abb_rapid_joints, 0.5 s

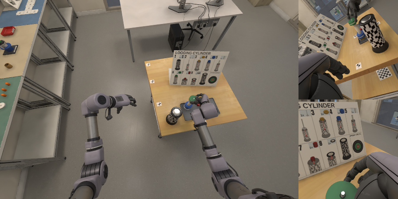R joints -6 15 99 -9 -56 82, 488 -396 1044, 41 27 -87, 47 -88 -6, 33, tips 14 13 124, 23 77 125, 5 45 62, -12 43 55, -28 40 51. L joints 19 2 85 -143 91 113, 495 80 1104, 0 0 -100, -31 95 0, 96, tips 15 12 123, 26 -105 124, 5 -106 125, -16 -106 122, -40 -102 103. Torso joints 712. Base. Head -11 66. Camera 218 -12 1802, 40 -8 -91, -20 -98 0
T_ROB_R: MoveAbsJ [-5.8,14.8,99.1,-9.1,-56.1,81.9], vmax, fine, tool0;
T_ROB_R: g_MoveTo 33.0;
T_ROB_R: Set_thumb [14.0,12.7,124.4];
T_ROB_R: Set_index [23.2,76.7,125.3];
T_ROB_R: Set_middle [5.0,44.8,62.4];
T_ROB_R: Set_ring [-11.8,42.6,55.4];
T_ROB_R: Set_little [-27.6,39.5,51.2];
T_ROB_L: MoveAbsJ [18.7,1.8,85.4,-143.2,90.8,112.8], vmax, fine, tool0;
T_ROB_L: g_MoveTo 96.0;
T_ROB_L: Set_thumb [15.0,12.0,123.1];
T_ROB_L: Set_index [25.9,-105.5,124.4];
T_ROB_L: Set_middle [5.0,-106.3,125.3];
T_ROB_L: Set_ring [-16.1,-106.3,121.7];
T_ROB_L: Set_little [-39.7,-102.1,103.2];
Set_torso [711.5];
Set_base [0.0,0.0,0.0];
Set_head [-11.4,65.8];

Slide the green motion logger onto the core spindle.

T_ROB_R: MoveAbsJ [-5.8,14.3,97.1,-9.8,-53.9,82.3], vmax, fine, tool0;
T_ROB_R: g_MoveTo 18.7;
T_ROB_R: Set_thumb [15.4,20.7,123.4];
T_ROB_R: Set_index [22.2,68.6,124.3];
T_ROB_R: Set_ring [-11.6,42.6,55.3];
T_ROB_R: Set_little [-27.6,40.5,51.2];
T_ROB_L: Set_thumb [15.0,11.9,123.1];
T_ROB_L: Set_index [25.9,-105.4,124.4];
T_ROB_L: Set_middle [5.0,-106.2,125.3];
Set_base [0.0,-0.2,0.0];
